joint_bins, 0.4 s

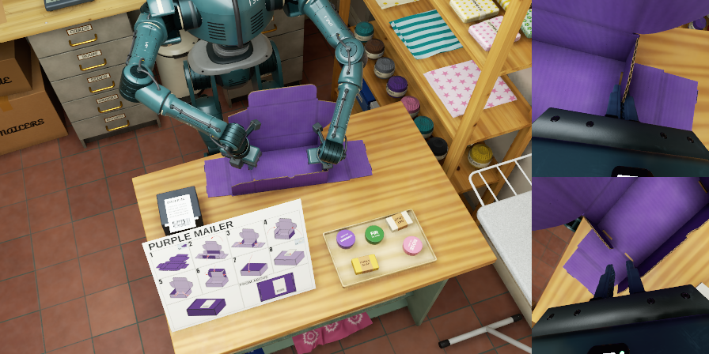R joints 100 23 -114 79 119 -71 -93, 492 -83 984, -18 18 -97, 65 76 2, 22. L joints 84 15 -113 51 114 -96 -156, 481 166 898, -52 8 -85, 15 99 0, 3. Torso joints 453. Base. Camera 1464 -265 2442, -52 13 -84, 29 96 -3

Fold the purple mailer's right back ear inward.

141 135 111 137 114 161 217 0 128 128 128 128 128 128 128 0 128 128 128 128
